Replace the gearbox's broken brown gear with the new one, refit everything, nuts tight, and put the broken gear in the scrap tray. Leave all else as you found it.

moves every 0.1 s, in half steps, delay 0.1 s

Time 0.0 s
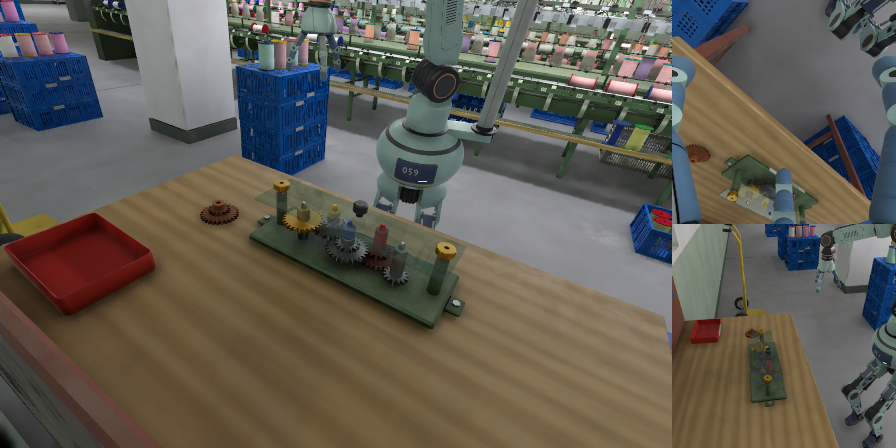C533 R490547516500600500597500475142t500418647i571541647m429541647e570465544

hold
B503499499
B510496495
B519492490
B529489484
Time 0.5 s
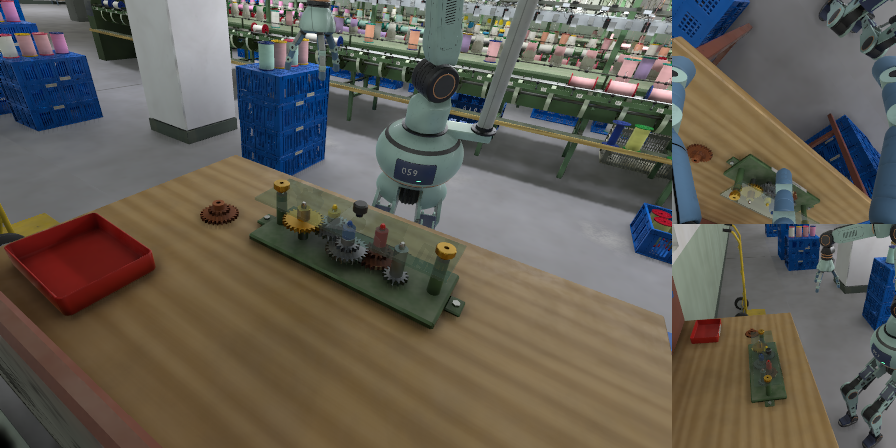C533 R487547515500600499596500474142t500418647i571541647m429541647e567465540

B538485480
B546482476
B551479473
B557477470
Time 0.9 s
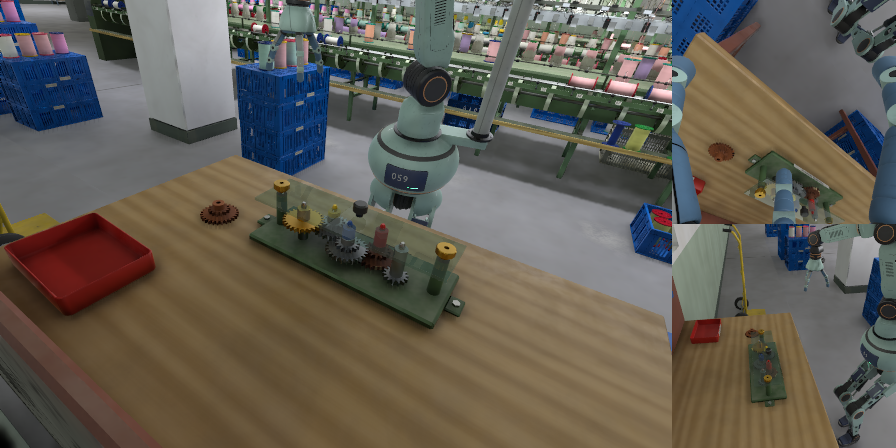C533 R472547505500600499594500467142t500418647i571541647m429541647e553465525

B559476468
B562474467
B563474466
B560475468
